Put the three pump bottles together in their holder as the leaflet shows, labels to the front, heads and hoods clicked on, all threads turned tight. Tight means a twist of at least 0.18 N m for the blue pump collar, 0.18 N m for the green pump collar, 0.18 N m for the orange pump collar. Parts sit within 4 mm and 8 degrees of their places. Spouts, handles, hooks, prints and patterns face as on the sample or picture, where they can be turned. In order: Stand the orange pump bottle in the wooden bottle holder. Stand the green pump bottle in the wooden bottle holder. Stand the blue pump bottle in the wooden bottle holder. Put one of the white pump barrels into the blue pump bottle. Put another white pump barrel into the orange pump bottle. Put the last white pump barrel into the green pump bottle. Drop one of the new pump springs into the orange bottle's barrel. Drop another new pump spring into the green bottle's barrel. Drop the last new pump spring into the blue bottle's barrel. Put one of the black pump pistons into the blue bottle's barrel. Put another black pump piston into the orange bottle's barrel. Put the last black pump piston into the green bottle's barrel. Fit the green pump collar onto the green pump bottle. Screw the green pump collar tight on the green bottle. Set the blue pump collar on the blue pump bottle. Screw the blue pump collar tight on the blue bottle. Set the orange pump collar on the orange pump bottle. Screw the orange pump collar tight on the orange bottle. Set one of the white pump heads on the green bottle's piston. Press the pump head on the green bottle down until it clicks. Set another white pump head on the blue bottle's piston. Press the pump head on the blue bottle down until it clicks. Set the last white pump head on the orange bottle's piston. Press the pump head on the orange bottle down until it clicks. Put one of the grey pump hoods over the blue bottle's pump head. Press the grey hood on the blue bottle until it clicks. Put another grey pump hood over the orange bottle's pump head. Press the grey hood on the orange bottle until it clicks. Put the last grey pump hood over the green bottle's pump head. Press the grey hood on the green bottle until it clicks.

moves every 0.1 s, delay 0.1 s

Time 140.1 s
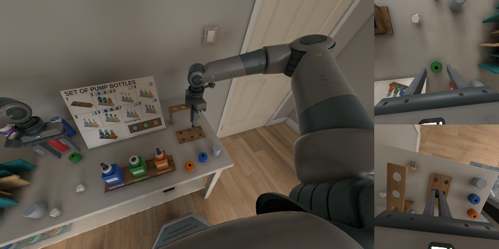C548 R507621358499600501538501408011e589531342 L363632317500600499408500461065e341553232

R452462455e446479508
R452463454e446477505
R453462454
R454462453
R455461453
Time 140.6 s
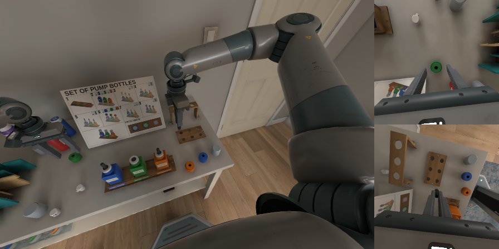C548 R490608343500600500539500408011e574521343 L364632317500600499408500461065e341553232

R455461453
R455461453
R455462452e446480491
R454466450e444481489
R453470449e442484487
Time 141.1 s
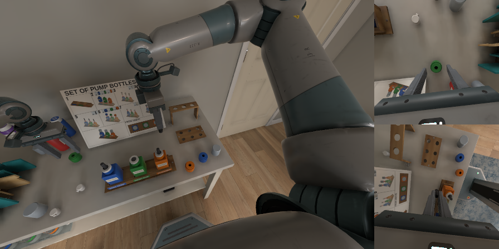C548 R472592325500600500539500408011e555510340 L364632317500600499408500461065e341552232

R451478447e440490486
R451487447e439496485
R456502452
R464516460
R479529474
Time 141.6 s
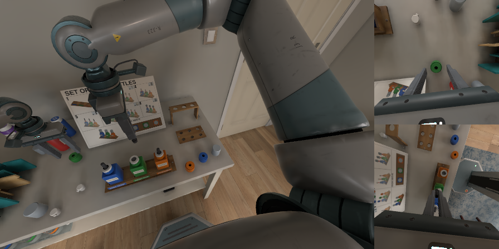C548 R452585305501600500539500408011e528502331 L364632317500600500408500461065e341553232

R492536487
R502536496
R507531500
R506521501
hold
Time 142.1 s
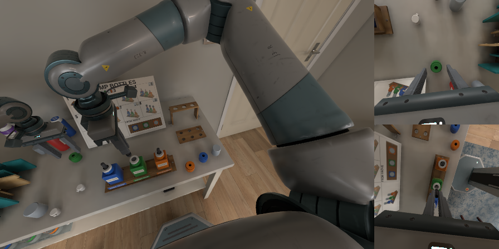C548 R449597301501600500539500408011e524508333 L364632317500600499408500461065e341552232

R502505499
hold
hold
hold
R502506499500500501500 L502509500
R503511499 L502517501501500501500
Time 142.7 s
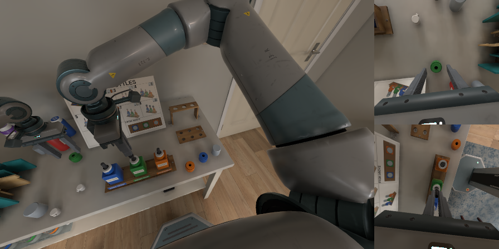C548 R449599301500600500539500408011e524509333 L364632317500600500408500461065e341553232

R503515499 L502524501
R502516500 L502525500
R501516499 L501524500
R501516498e498517507 L502521499
R501515498 L501515499
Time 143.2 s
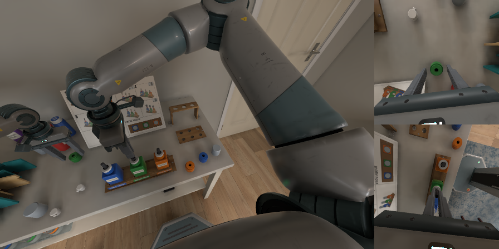C548 R450604301500600500539500408011e524512335 L364640318500600500408500461065e342556233

R501515498 L501508499
R501515498
R501515499
R501511499
hold
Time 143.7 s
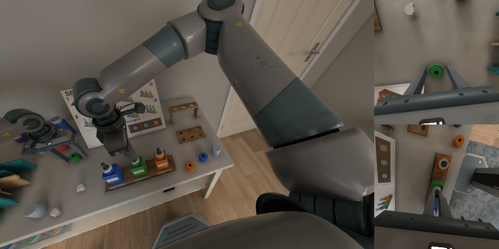C548 R449609301500600500539500408011e522514335 L364644318500600500408500461065e342558234

hold
R501503498
hold
hold
R501502498500500501540 L501500499500500500472
R501502498500500501540
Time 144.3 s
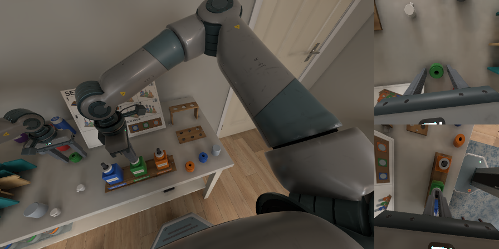C548 R449611301499600500539500408016e522515335 L364644318500600500408500461054e342558234

R501502498500500501540
R501500499500500500519
hold
hold
R501494498 L502495499
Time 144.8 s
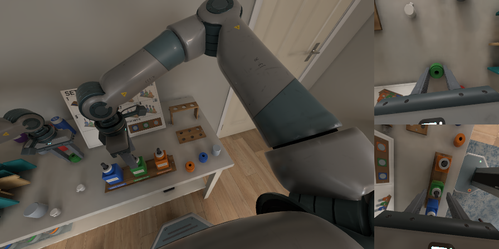C548 R449611301499600500539500408066e522515336 L364644318500600500408500461042e342557233

R501485498 L503487499500499500500
R507474499500497500500 L510474498500496500500
R516466500500494501500 L520463495500491500500
R531465502499490501500 L533455493500487500500e505485519
R547469504498486501500 L545452492499484500500
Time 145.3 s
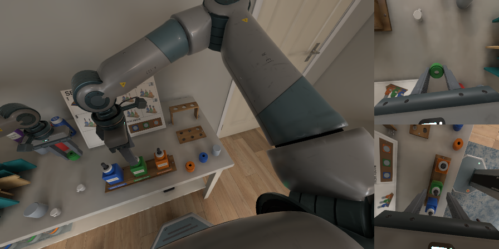C548 R452603301499600500542500409066e525512335 L367636317500600501410500456042e342555233

R560478506497483501500e564504516 L554452491499483500500
R567487507497481501500 L558454491499482500500
R570496508497481501500 L560455490499482500500
R571504509498480501500 L560456490499482500500
R570511510498480501500 L561456490500482500500e517479539
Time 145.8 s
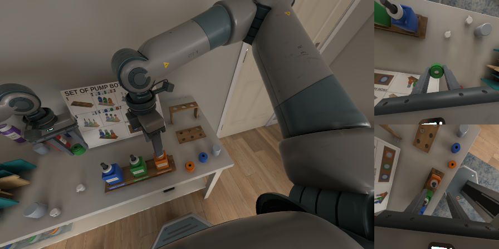C548 R475596304497600496562498422066e549509339 L387618314499600500423500436042e343547237

R569517512498480501500 L561456491500482499500e520476541
R567523513497480501500 L561456490500482499500
R566528514497479501500e576543500 L561456489499482499500
R563532515497479502500e574546495 L562456488499483500500
R561536516498479502500e570544490 L563458487499483500500
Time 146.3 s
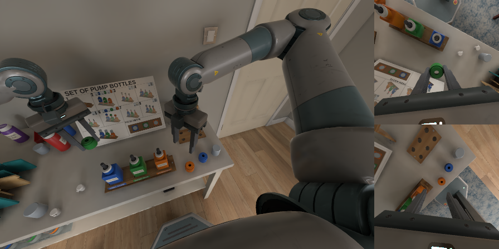C548 R500604310497600492581498442066e579520342 L410601311500600501440500420042e348537248

R556539517498479502500 L564462485500483500500
R549540517498480502500 L566468483500483499500
R537542514498482502500 L565479480500484499500
R524543511499486502500 L562493479499484499500
R512541509500491501500 L553509481499487499500
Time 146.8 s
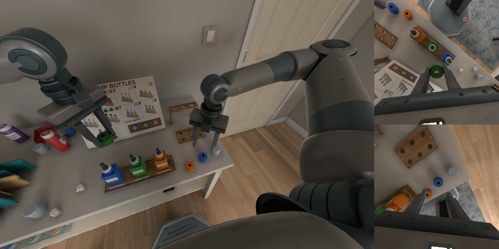C548 R519618317496599487594499465066e604536336 L434588305499600501460500409042e359524262

R505536507 L540524484500490499500e523508531
R501527504 L526532488500493499500e516516524
L517533491
L510526493
R499503499500500500500
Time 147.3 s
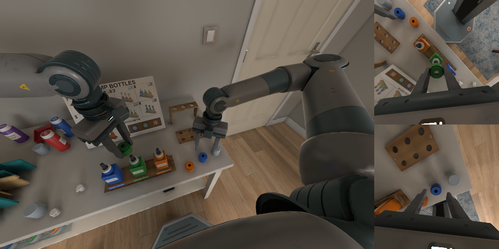C548 R522630319496599487596500471066e608545336 L448597300500600500471500404042e368523273

hold
hold
R500500498 L501501499
L501501499
R500500498
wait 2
R498501498
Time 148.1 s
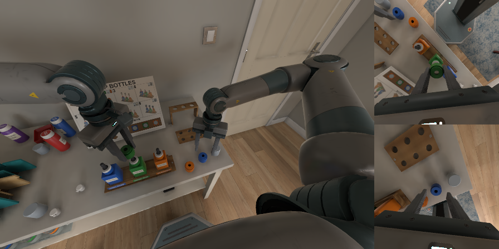C548 R522630319496599487596500471066e608545336 L448600300500600500471500404042e368525274

hold
hold
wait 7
L501505500
L501511502
L501516502
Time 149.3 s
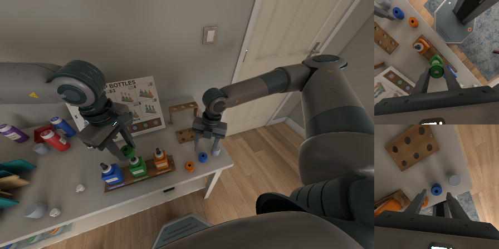C548 R521630319496599487596500471066e608545336 L448600300500600500471500404042e368525274

L501519501
L500520499
R500500498 L500521498
L501521498
L501521498
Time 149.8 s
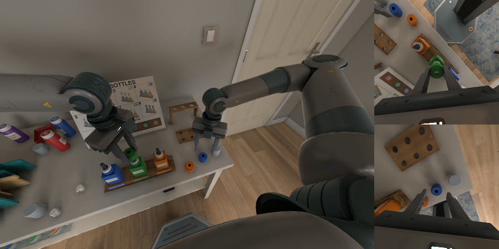C548 R521630319496599487596500471066e608545336 L448607301500600500471500404042e368531276

L501521498
L501520498
L501518499
L501515498500502500500
L501510499500513500500
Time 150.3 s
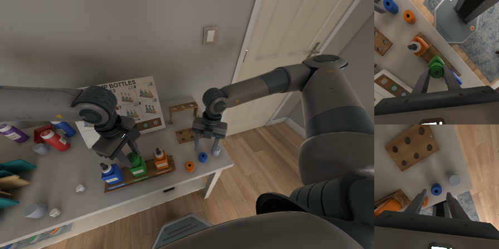C548 R521630319496599487596500471066e608545336 L448614301500600500471500404042e368536277

L501505498500527500500e499511501
L501503498500544500500e498507500
L501502498500558500500
L501502498500567500500
L500502499500571500500
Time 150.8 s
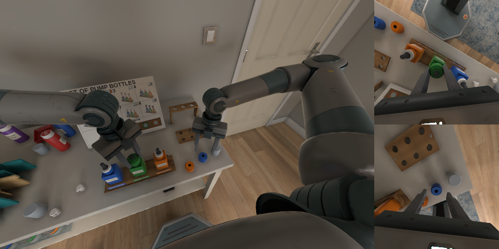C548 R521630319496599487596500471066e608545336 L448616301500600500437500422042e368537278

L500502499500573500500e498513500
L500502499500573500500
L500502499500573500500
L500502499500573500500e499510500
L500502499500573500500
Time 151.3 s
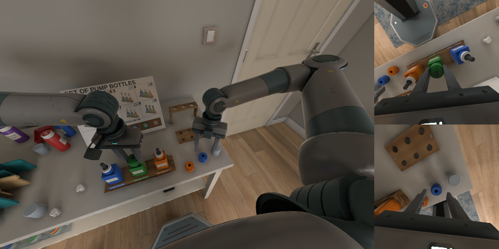C548 R521630319496599487596500471066e608545336 L448617301500600500400500506042e368540278

L500502499500573500500
L500502499500573501500e499510501
L500502499500574501500
L500502499500574501500e499509501
L500502499500574501500
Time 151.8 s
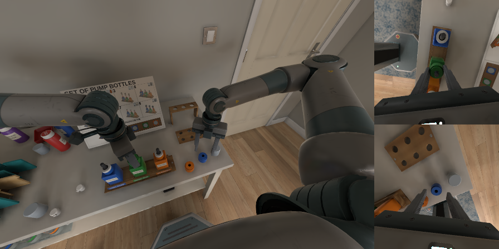C548 R521630319496599487596500471066e607545336 L448617301500600500449500586042e367541278

L500502499500573500500e499509500
L500502499500573500500
L500502499500573500500
L500502499501573500500e500509500
L500502499501573500500
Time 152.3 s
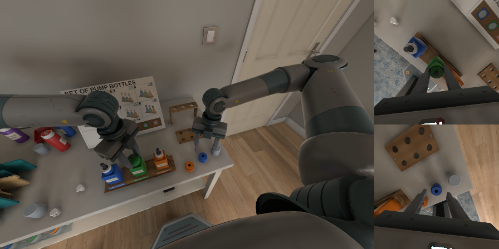C548 R521630319496599487596500471066e607545336 L448617301500600500543500590042e367543278

L500502499501573500500
L500502499501574500500e499507499
L501502499501574500500
L501502499501574500500
L501502499501573500500
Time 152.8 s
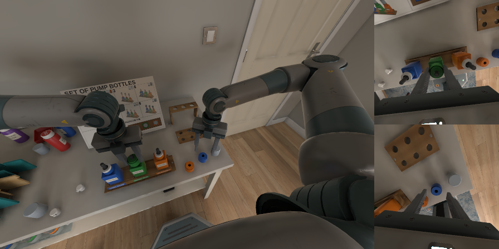C548 R521630319496599487596500471066e607545336 L448617301500600500599500515042e367543278

L501502499500573500500e498510500
L501502499500572500500
L501502499500565500500
L501502499501554500500
L501502499501536500500
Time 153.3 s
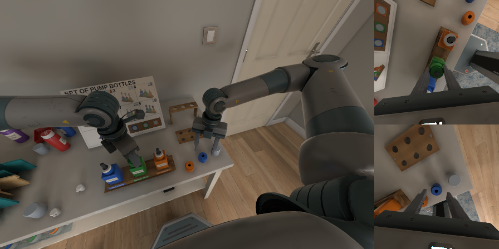C548 R521630319496599487596500471066e608545336 L448617301500600500569500428042e368544278

L501502499500520500500
L500502499500509500500
hold
hold
hold
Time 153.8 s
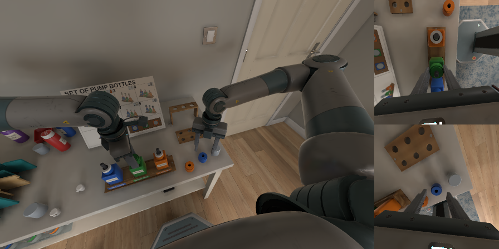C548 R521630319496599487596500471066e608545336 L448617301500600500543500410042e367545278

L501502499500500500512
Le500503500
hold
hold
hold
hold
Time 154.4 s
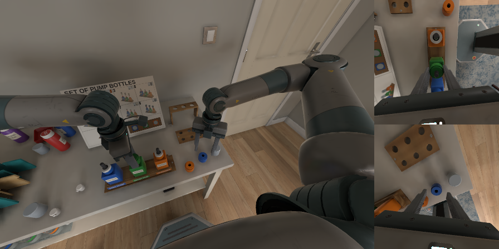C548 R521630319496599487596500471066e608545336 L448617301500600500543500410050e368544278

L501501498500498500500
L500500498501487500500
L500500498501472500500
L500500498501454500500
L501500498500440500500e497505499
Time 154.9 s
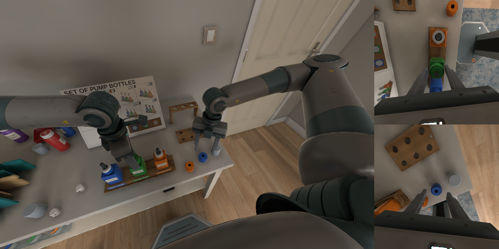C548 R521630319496599487596500471066e608545336 L448617301500600500553500415054e368544278

L501500498500431499500
L501500499500427499500e500501499
Re494501503 L501501499500426500500
L501500499500425500500
L501500498500425500500
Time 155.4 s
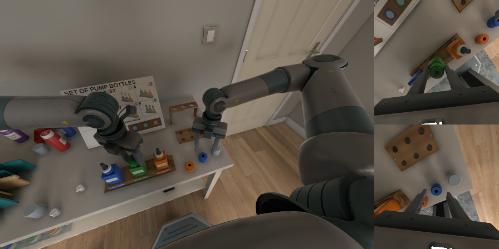C548 R521630319496599487596500471066e608545336 L448617301500600500599500486054e367543278

L501500498500425500500
L500501498500425500500e499504500
L500501498500425500500
L501501499500424500500e499500500
L501501498500424500500
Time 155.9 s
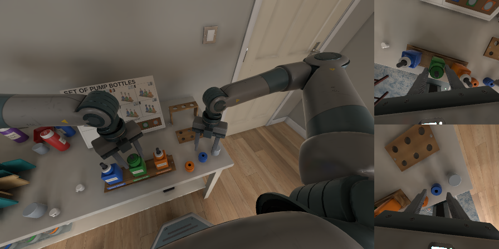C548 R521630319496599487596500471066e607544336 L448617301500600500557500582054e368542278

L501500498500425500500
L501500498501425500500
L501500499501425500500e498502499
L501500499501425500500
L501500499500425500500
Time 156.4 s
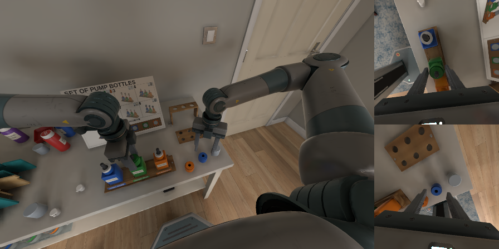C548 R521630319496599487596500471066e607544336 L448617301499600500461500592054e368541278

L501501498500426500500
L501501498500433500500e499505500
L501501498500444500500
L501500498500463500500
hold
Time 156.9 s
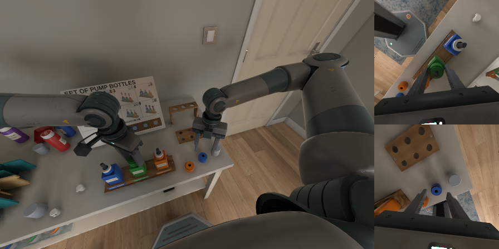C548 R521630319496599487596500471066e607544336 L448618301500600499404500527054e368541278

hold
L500501499501497500500
hold
hold
hold
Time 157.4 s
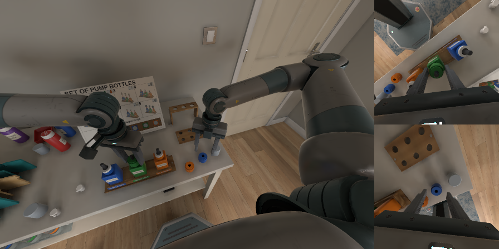C548 R521630319496599487596500471066e607544336 L448618301500600500401500515054e368541278

L501500498500500500483
hold
hold
hold
L501500498500502500500
L501500498500512500500
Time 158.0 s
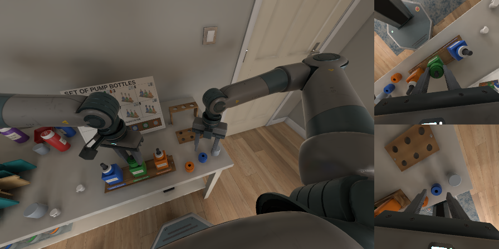C548 R521630319496599487596500471066e607544336 L448618301500600500401500515041e368541278

L501501498500526500500e500504500
L501501499500542500500
L501501499500555500500
L501501499500563500500
L501501499500567500500
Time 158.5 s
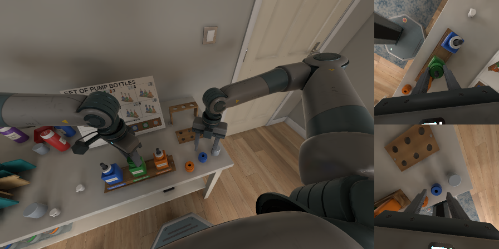C548 R521630319496599487596500471066e607544336 L448617301500600500423500564041e368541278

L501501498500568500500e499508500
L500501498500569500500
L500501499500569500500
L500501499500569500500
L500501499500569500500e500507500
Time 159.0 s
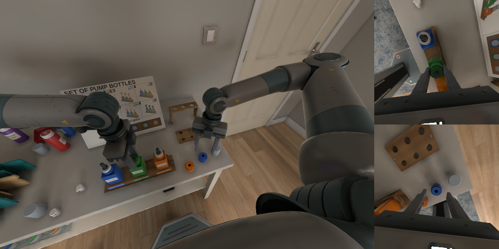C548 R521630319496599487596500471066e607544336 L448617301500600500504500600041e368542278

L500501499500569500500
L500501499500569500500
L500501499501569500500
L500501499501569500500e500507500
L501501499501569501500
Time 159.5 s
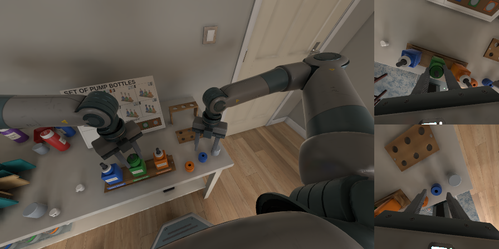C548 R521630319496599487596500471066e607544336 L448617301501600499577500564041e367543278

L501501499501569501500
L501501499501569501500
L500501499501569500500e500508500
L500501499501569500500
L500501499501569500500
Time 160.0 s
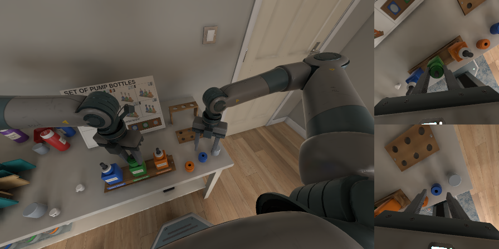C548 R521630319496599487596500471066e607544336 L448618301500600500597500478041e367544278

L501501499501568500500
L501500499501561500500e500506500
L501500499500551500500
L501500499501534500500
L501500498501519500500
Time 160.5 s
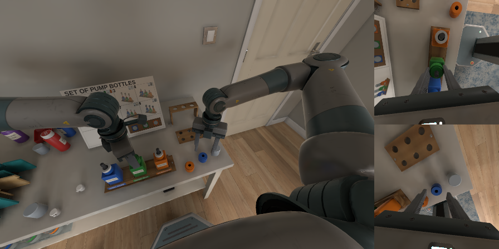C548 R521630319496599487596500471066e607544336 L448618301500600499550499414041e367545278

hold
hold
hold
hold
L501500499500500500512
hold
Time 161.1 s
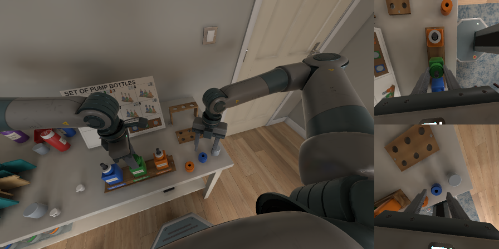C548 R521630319496599487596500471066e607544336 L448618301500600500540500408041e367545278

hold
hold
L501501498500498500500
L501501498500487500500
L501501498500472500500
L501501499500455500500
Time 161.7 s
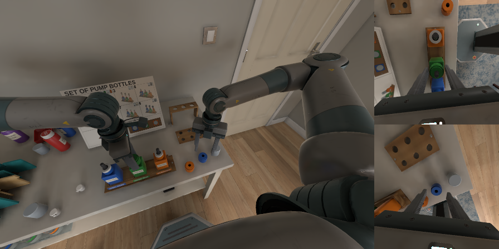C548 R521630319496599487596500471066e607544336 L448618301500600500546499411053e367545278

L500500499500441500500e499504499
L500500499500432500500
L500500498500428500500
L501500498500426500500e501500500
L501501498500426500500
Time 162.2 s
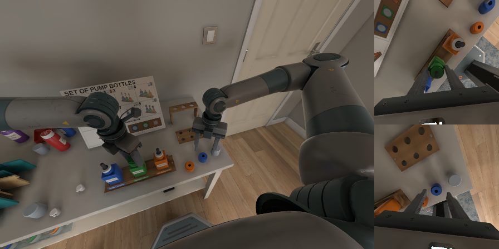C548 R521630319496599487596500471066e607544336 L448618301500600500593500463053e367545278

L501500499500425500500
L501501498500425500500
L501501498500425500500
L501501498500426500500e499503500
L501500498500426500500
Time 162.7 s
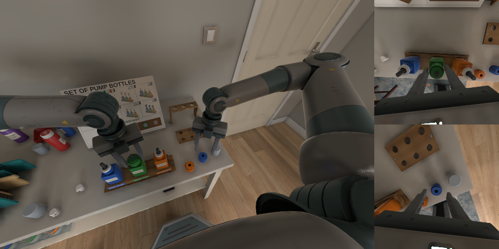C548 R521630319496599487596500471066e607544336 L448617301500600500581500558053e368543278

L501500499500426500500
L501500499500425500500e499504500
L501501499500425500500
L501501498500425500500e500502500
L501501498500426500500
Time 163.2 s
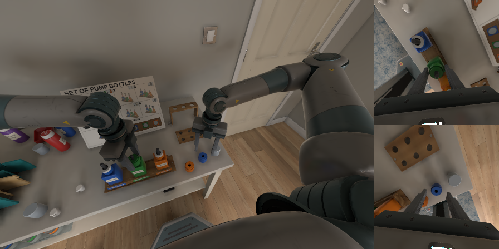C548 R521630319496599487596500471066e607544336 L448618301500600500495500600053e368543278

L501500498500426500500
L501500498501426500500
L500500499501425500500e499502499
L500500499501427500500
L500500499500434500500
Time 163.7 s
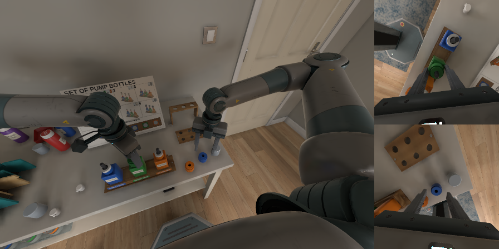C548 R521630319496599487596500471066e607544336 L448618301500600500414500550053e368541278

L501501498500445500500
L501501498500463500500
hold
hold
hold
